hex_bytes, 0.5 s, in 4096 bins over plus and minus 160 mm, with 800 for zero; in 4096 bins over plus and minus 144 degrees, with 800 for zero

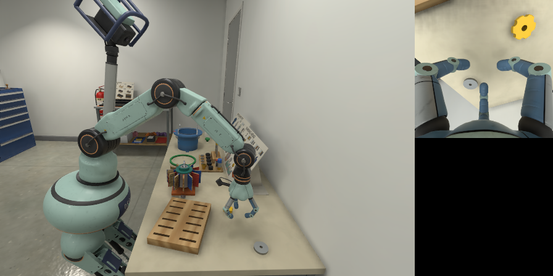R 148 533 648, 0 100 1, 83 -1 56, 53, tips 0 -36 138, 29 17 136, -29 17 136. Base. Camera 612, 2 33 95, 100 -5 0

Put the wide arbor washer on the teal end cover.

3EA8909698008008009F1800800800800800800800800800800800800
